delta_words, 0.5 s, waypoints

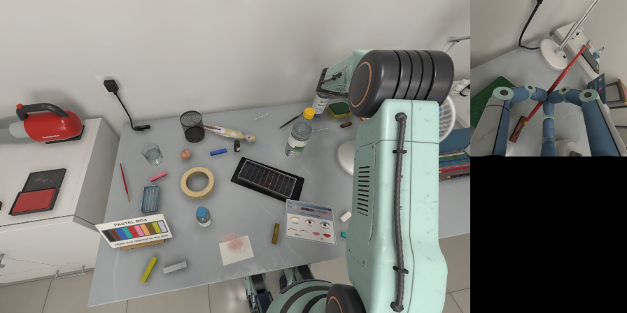R 510 516 619, 83 48 28, 42 -19 -89, 1, tips 0 -11 132, 4 5 132, -7 4 132. Base. Head -10 56. Camera 635, 0 83 56, 100 0 0

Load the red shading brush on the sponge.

R left 89 up 94 near 23 tipaway 3 cw 4 tipleft 3 close 1t500513491i486489485m516491486 B500500500
